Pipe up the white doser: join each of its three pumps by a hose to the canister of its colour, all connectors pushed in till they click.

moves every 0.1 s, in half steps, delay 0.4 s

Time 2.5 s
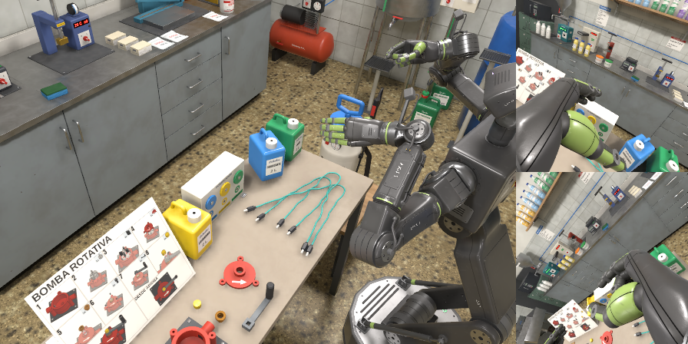C542 R607646549419514443445519582015t515526624i515568625m506543574r490540566l479539559e679687607 L564673498470551581595517524096t515512623i521394624m504394625r487393622l472396602e576702414

B498519499
B498523499
B498528499
B498532499
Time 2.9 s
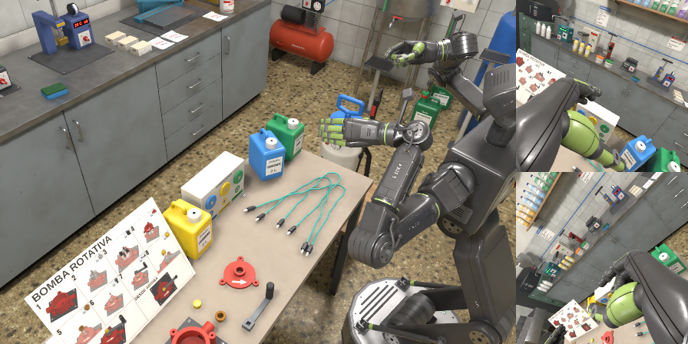C542 R606646548419514443445519582016t515525624i515569625m506544575r490540566l479539559e677687605 L563673497470551580595517524096t515512623i521394624m504394625r487393622l472396602e574702412

B497535499
B497538498
B497541498
B497545498
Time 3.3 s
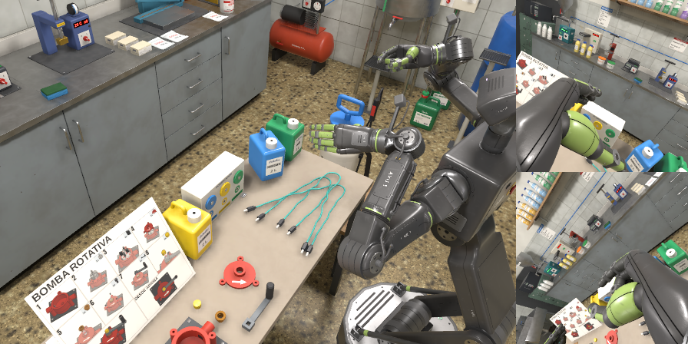C542 R598646539419514443446519582016t515525624i515569625m506544575r490540566l479539559e670687598 L555673488471551581596517524096t515512623i521394624m504394625r487393622l472396602e567702405

B497548498
B497550498
B496552498
B496555498
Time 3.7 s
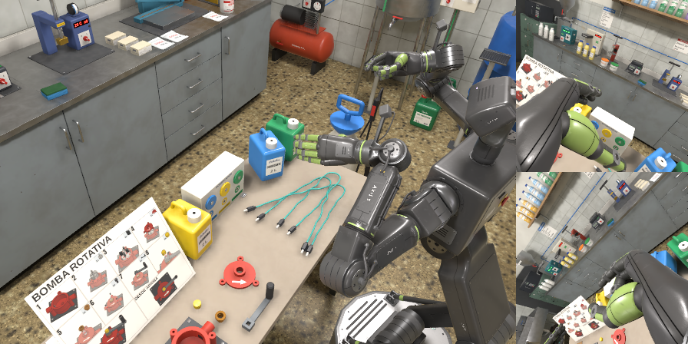C542 R586646527419514443446519582016t515525624i515569625m506544575r490540566l479539559e660687586 L543673476471551581596517523096t515512623i521394624m504394625r487393622l472396602e555702394

B496557498
B496558498
B496559498
B496561498
